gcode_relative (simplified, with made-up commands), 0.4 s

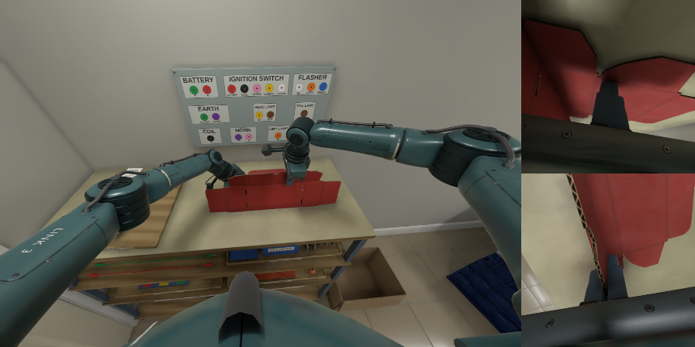R 547 -137 126, 17 1 -99, 99 2 17, 3. L 605 4 18, 2 -58 -82, 100 1 1, 0. Base. Camera 112 -7 552, 75 -6 -66, -7 -100 0

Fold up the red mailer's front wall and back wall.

T1 G91 G1 X4.4 Y-0.4 Z-0.3 A0.0 B0.0 C0.0 S0.0
T2 G91 G1 X5.8 Y22.3 Z28.8 A0.0 B0.0 C0.0 S0.2
